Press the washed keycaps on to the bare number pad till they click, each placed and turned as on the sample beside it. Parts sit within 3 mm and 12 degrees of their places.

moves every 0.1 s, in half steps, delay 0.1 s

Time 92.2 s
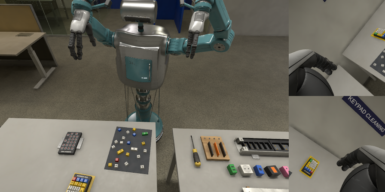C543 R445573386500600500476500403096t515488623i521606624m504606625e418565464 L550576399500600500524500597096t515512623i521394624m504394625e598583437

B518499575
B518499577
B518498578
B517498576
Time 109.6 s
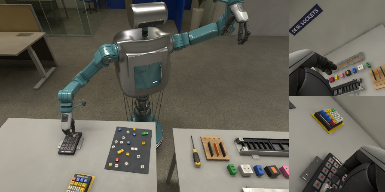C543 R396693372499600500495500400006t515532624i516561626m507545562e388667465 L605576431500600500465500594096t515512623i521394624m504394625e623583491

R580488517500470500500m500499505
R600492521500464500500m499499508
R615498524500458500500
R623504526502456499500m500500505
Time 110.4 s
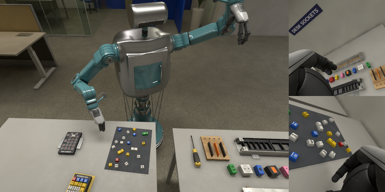C543 R440693382499600500549500413010t515529624i515564626m506543574e387666459 L605576431500600500465500594096t515512623i521394624m504394625e623583491

R588522517499468498500
R567524513500476500500
R537516508500486500500
hold
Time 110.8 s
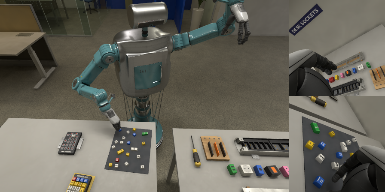C543 R457698385499600500567501426010t515529624i515564626m506543574e390668451 L605576431500600500465500594096t515512623i521394624m504394625e623583491

R502500499501500497500
hold
hold
R511508503
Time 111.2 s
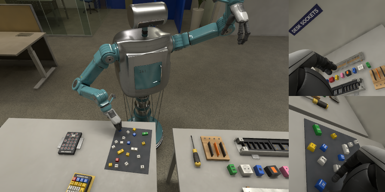C543 R458698385500600500567500426010t515529624i515564626m506543574e391669450 L605576431500600500465500594096t515512623i521394624m504394625e623583491

R521516508
R516520507500498500500
R507520503
R500518500
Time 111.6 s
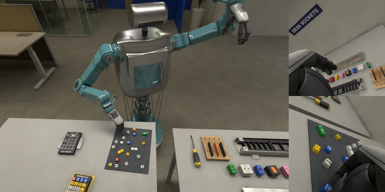C543 R461702386500600500568500427010t515529624i515564626m506543574e393671451 L605576431500600500465500594096t515512623i521394624m504394625e623583491

R500514500t501503500i500497500
R500508500t500505500i500495500
Rt500505500i500495500
Rt500505500i500494500
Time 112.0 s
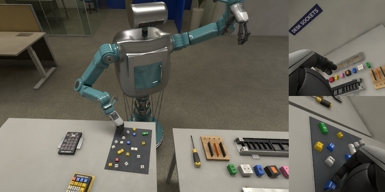C543 R461703386500600500568500427005t515532625i515561626m506543574e393671452 L605576431500600500465500594096t515512623i521394624m504394625e623583491

Rt500502499i500497499
Rt501506498i501493497m500500498
Rt501511496i502489495m500500497
Rt501512496i502489496m500500497
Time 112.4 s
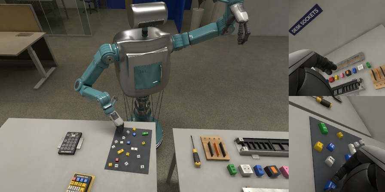C543 R461703386500600500568500427003t515533624i516559625m506543573e393671452 L605576431500600500465500594096t515512623i521394624m504394625e623583491

R500498500m500500497
R500486500m500500497
R496472498m500500497
R477462488500494500500m500500497e483480487
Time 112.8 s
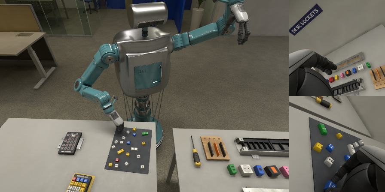C543 R461701386500600500568500427002t515534624i516559625m506543569e393671451 L605576431500600500465500594096t515512623i521394624m504394625e623583491

R451460478500486500500e467462488
R428468467501476502500m500500497e455448488
R411478458500470500500e455446492
R397482450500468500500m500500497e463448490
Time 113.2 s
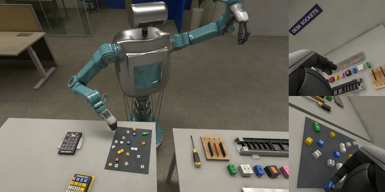C543 R447694380499600500579501438002t515534624i516559625m507544565e384661448 L605576431500600500465500594096t515512623i521394624m504394625e623583491

R388484447500464500500e472454482
R380486445500462500500e480458468
R379492443500460500500t502511497m500501499e488460453
R380496442500460500500
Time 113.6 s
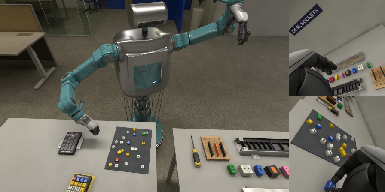C543 R422691368500600500592500462003t515534624i516559625m507544563e380652442 L605576431500600500465500594096t515512623i521394624m504394625e623583491

R384500444501462502500
R395504451499468503500
R406508457499472503500
R420512465499474503500
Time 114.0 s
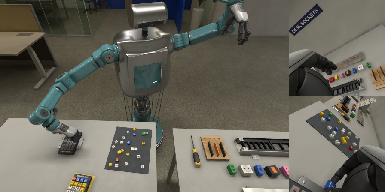C543 R402691358500600500599500483003t515534624i516559625m507545563e381645431 L605576431500600500465500594096t515512623i521394624m504394625e623583491

R432516469499478503500
R458514481501486502500
hold
hold
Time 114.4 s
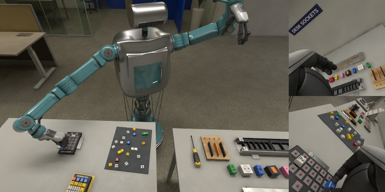C543 R390693353501600500600499496003t515534624i516559625m507545563e389641416 L605576430500600500465500594096t515512623i521394624m504394625e623583491

hold
hold
hold
R499512498t502513496i502488496
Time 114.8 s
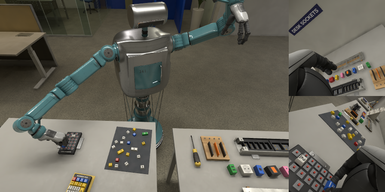C543 R390693353500600500600500496003t515534624i516559625m507545563e390641415 L605576430500600500465500594096t515512623i521394624m504394625e623583491

R499522498t502514495i502486495
R499522498t501515495
R499516498
R500512500
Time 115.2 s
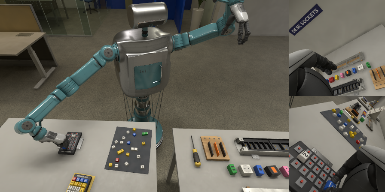C543 R389697353500600500600500496003t515534624i516559625m507545563e391642414 L605576430500600500465500594096t515512623i521394624m504394625e623583491

R500512500
R500514500
R500518500
R500522500
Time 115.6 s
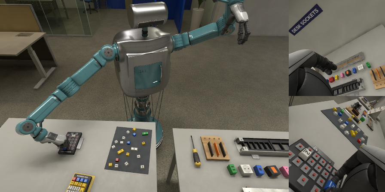C543 R389699353500600500600500496003t515534624i516559625m507545563e392642413 L605576431500600500465500594096t515512623i521394624m504394625e623583491

R500526500
hold
hold
hold
R500512500
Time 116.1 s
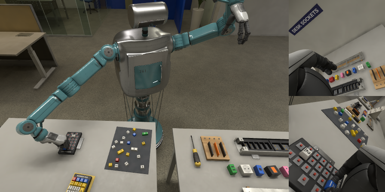C543 R389699353500600500600500496003t515534624i516559625m507545563e392642413 L605576431499600500465500594096t515512623i521394624m504394625e623583491

R500500500t501511497i502489496
R500494500t500504499i500496499
R500490500t500500499i500501500
R500476500t500499500i500501500
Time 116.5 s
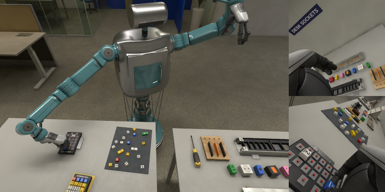C543 R389699353500600500600500496004t515533624i516560625m507545563e392643414 L604576430500600500465500594096t515512623i521394624m504394625e623583491

R504464500t500498500i500502500
R525468506500494500500t500497500i500504500m500500502
R549480515500488500500t500497500m500497504
R573490524500480500500i499503500m500499507
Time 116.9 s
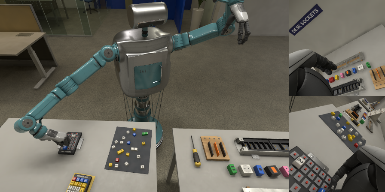C543 R395692354499600500600501500007t515531624i516563625m507544565e388643417 L604576431500600500465500594096t515512623i521394624m504394625e623583491

R590492529500476500500t500498501m500500504
R606494532500474500500m500500503
R615498535501470497500m500500502
R624500539501468497500e516524500
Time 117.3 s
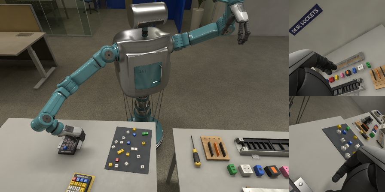C543 R413691360498600500599502517010t515529624i515565625m507543570e387646421 L605576431500600500465500594096t515512623i521394624m504394625e623583491

R629504539502466499500m500500502e526526489
R632508539502466499500m500500502
R631510538501466497500m500500502
R625512536499468498500m499500502
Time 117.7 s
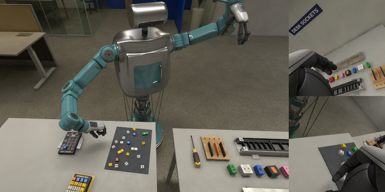C543 R440692368499600500591501541010t515529625i515565625m507543572e392652419 L605576431500600500465500594096t515512623i521394624m504394625e623583491

R620514535499470498500m499501502
R610516534502472499500
R598518530502474499500m500501501
R580518524500478500500
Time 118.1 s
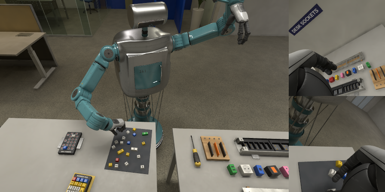C543 R467696376499600500579501561010t515529625i515565625m506543574e409661412 L605576431500600500465500594096t515512623i521394624m504394625e623583491

R561518519499484498500
R534512510
R511504503
R500500500500500500500
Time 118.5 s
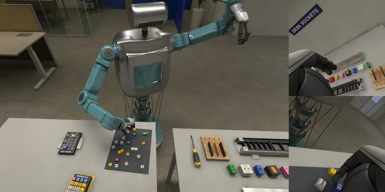C543 R476698379500600500574501567010t515529625i515565625m506543574e415663411 L605576431500600500465500594096t515512623i521394624m504394625e623583491

hold
R498502501
R495508510
R491514520500498500500
R493518516
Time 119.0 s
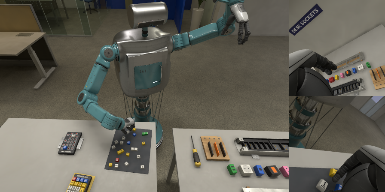C543 R475699380499600500574501567010t515529625i515565625m506543574e414663411 L605576430500600500465500594096t515512623i521394624m504394625e623583491

R497520507
R501518502
R501514502t500503500i500498500
Rt500506500i500496500
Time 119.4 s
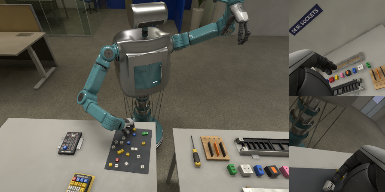C543 R475703382499600500573501568010t515529625i515565625m506543574e413665413 L605576430500600500465500594096t515512623i521394624m504394625e623583491

R500502500
Rt500505500i500496500
Rt500501500i500499500
Rt501505498i501495498m500500499
Rt501510497i502491497m500500497
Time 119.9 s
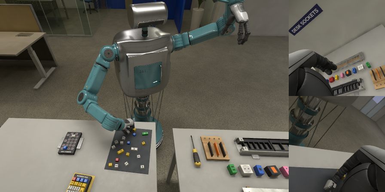C543 R474703382499600500574501568004t515534625i515562626m506544574e413665414 L605576431500600500465500594096t515512623i521394624m504394625e623583491

Rt501512496i502489497
R500498500m500500497
R500486500m500500497
R497472499500502500500i501489496m500500497
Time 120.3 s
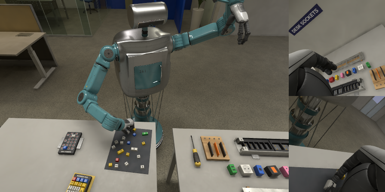C543 R475703382499600500574501568002t515535624i516560625m506544571e413665414 L605576431500600500465500594096t515512623i521394624m504394625e623583491

R482464497500516500500m500500497
R461464493500534500500
R444472492500550500500i502490497m500500497
R434480491500560500500
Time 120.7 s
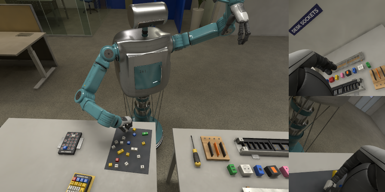C543 R471697381499600500581501558002t515535624i516560625m506544568e407663415 L605576430500600500465500594096t515512623i521394624m504394625e623583491

R424484490500568500500m500500497
R416486488500576500500e417472579
R408488488499582498500e425472588
R404490488499586498500m500501498e439480596
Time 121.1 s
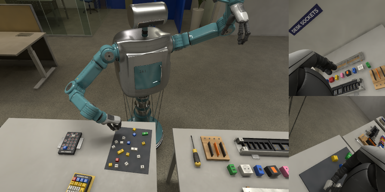C543 R452692379499600500600501505002t515535624i516560625m506544564e386656433 L605576431499600500465500594096t515512623i521394624m504394625e623583491

R401492488500588500500e461496597
R400496486501590502500e482514593
R398498487501590502500
R401500488500590500500
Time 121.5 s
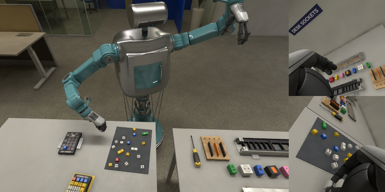C543 R431691376500600500582500443003t515535624i516560625m506545562e381658453 L605576431499600500465500594096t515512623i521394624m504394625e623583491

R406504487498586501500
R410506487501580502500
R418508489501574502500
R427510491501566502500
